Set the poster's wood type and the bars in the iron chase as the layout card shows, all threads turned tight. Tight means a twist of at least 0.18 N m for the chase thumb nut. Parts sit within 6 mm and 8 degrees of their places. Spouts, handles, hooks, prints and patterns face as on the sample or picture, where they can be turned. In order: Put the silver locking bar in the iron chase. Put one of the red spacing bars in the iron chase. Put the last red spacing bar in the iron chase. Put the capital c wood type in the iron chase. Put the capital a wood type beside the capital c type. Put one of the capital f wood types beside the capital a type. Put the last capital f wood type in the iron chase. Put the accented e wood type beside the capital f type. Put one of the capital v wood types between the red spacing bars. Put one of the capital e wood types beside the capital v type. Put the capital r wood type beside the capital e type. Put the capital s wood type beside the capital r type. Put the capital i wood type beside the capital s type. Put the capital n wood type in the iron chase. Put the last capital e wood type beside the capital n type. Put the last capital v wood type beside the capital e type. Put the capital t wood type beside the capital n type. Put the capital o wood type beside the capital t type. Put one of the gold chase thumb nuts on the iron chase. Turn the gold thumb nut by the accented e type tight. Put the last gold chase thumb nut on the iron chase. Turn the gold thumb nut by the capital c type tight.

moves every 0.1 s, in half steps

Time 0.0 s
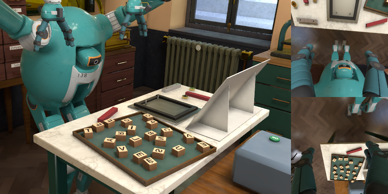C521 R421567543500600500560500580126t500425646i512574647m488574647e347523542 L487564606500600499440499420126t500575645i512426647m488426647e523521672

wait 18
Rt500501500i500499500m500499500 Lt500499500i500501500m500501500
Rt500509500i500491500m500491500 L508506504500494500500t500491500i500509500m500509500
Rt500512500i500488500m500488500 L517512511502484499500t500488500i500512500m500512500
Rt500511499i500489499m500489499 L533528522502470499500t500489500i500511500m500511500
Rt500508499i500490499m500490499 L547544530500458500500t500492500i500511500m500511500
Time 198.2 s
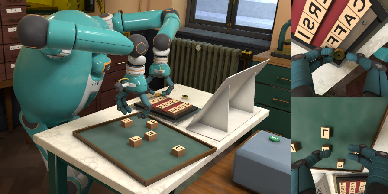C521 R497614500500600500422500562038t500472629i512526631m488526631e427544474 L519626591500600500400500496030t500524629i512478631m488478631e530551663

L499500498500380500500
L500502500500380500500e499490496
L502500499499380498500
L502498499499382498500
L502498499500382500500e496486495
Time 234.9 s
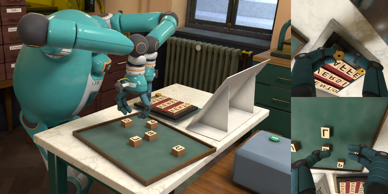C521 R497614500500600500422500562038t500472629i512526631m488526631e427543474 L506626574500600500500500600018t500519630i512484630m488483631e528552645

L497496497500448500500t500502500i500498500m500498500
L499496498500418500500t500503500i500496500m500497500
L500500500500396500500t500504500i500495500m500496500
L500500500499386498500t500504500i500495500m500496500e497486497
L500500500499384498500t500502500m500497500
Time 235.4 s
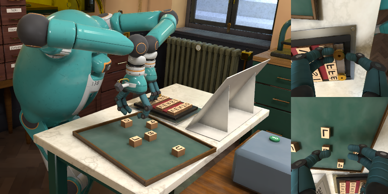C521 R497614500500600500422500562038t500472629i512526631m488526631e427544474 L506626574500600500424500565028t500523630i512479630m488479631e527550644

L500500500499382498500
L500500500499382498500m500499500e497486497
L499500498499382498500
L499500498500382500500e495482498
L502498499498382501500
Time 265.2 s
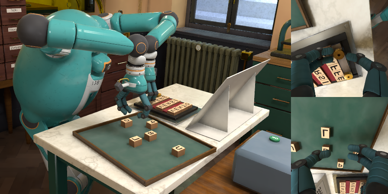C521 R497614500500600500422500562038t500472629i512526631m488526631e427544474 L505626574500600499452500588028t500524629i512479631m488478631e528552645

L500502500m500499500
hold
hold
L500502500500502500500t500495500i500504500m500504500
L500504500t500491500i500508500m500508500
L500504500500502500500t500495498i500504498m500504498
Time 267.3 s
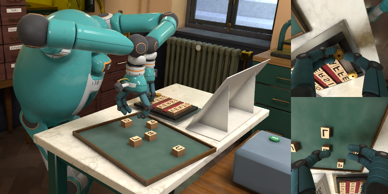C521 R496614500500600500422500562038t500472629i512526631m488526631e427544474 L506627574500600500468500595016t500517629i512485631m488483630e528553645

L500502500500510500500
L500502500498508501500
L500502500498508501500
L500502500500508500500
L500502500500508500500
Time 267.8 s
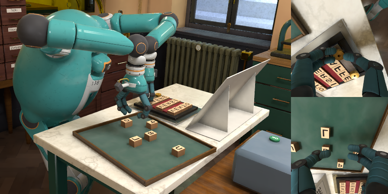C521 R496614500500600500422500562038t500472629i512526631m488526631e427544474 L505627574501600500474500596016t500517629i512485631m488483630e528554645

L500502500500508500500
L500502500501508502500
L500502500501508502500
L500502500500508500500
L500502500500510500500
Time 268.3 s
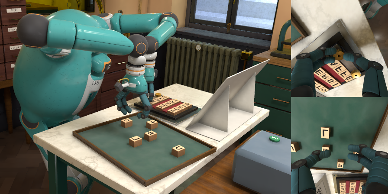C521 R496614500500600500422500562038t500472629i512526631m488526631e427544474 L505627574500600500479500598016t500517629i512485631m488483630e528554645

L500502500500508500500
L502502499500506500500
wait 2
L502500499t500487492i500512493m500512494
Lt500495498i500504498m500504498
L502498499t500501500i500499500m500499500
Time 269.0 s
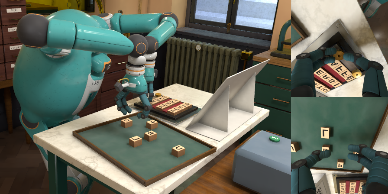C521 R496614500500600500422500562038t500472629i512526631m488526631e427544474 L505627574500600500482500598016t500517629i512485631m488483630e528554645

L500496500t500502500i500498500m500498500
L500492500t500504500i500496500m500496500
L500484500t500505500i500495500m500495500
L506466506500496500500t500506500i500492500m500495500
L512452517500490500500
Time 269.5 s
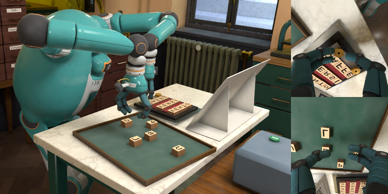C521 R497614500500600500422500562038t500472629i512526631m488526631e427544474 L506622575500600500482500598027t500523629i512480631m488478631e528552646

L528454537500478500500
L544464559500466500500e506470572
L562480582500452500500
L575494601500440500500
L583500611501434502500
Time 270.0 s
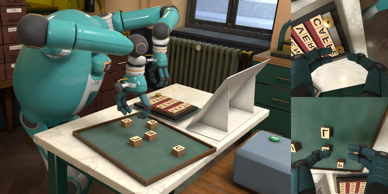C521 R496614500500600500422500562038t500472629i512526631m488526631e427544474 L520614593501600500447501585032t500525629i512476631m488476631e529546667

L584500613500434500500
L586500614500434500500e477494610
L586500612500434500500e472496597
L583500611502434499500e470498585
L583502611502434499500e470500572
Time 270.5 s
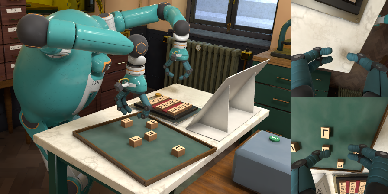C521 R496614500500600500422500562038t500472629i512526631m488526631e427544474 L543615623500600500407500538032t500525629i512476631m488476631e523546695

L573500595500444500500
L559498579500454500500
L540502554502468499500
L526500531502480499500
L511500513
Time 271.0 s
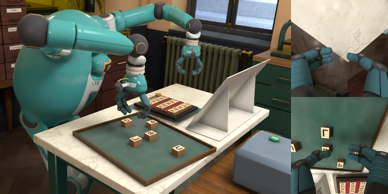C521 R496614500500600500422500562038t500472629i512526631m488526631e427544474 L558614642500600500400500500032t500525629i512476631m488476631e518547705

L503500503
hold
hold
hold
hold
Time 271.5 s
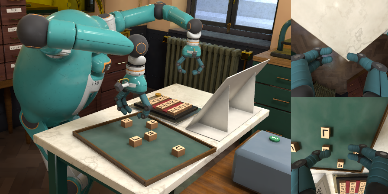C521 R496614500500600500422500562038t500472629i512526631m488526631e427544474 L558614642500600500400500499032t500525629i512476631m488476631e518547705

hold
hold
hold
hold
hold
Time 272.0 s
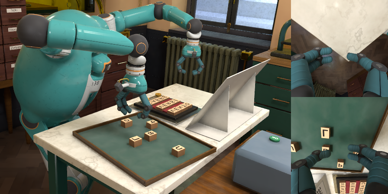C521 R496614500500600500422500562038t500472629i512526631m488526631e427544474 L558614642500600500400500500032t500525629i512476631m488476631e518547705

done
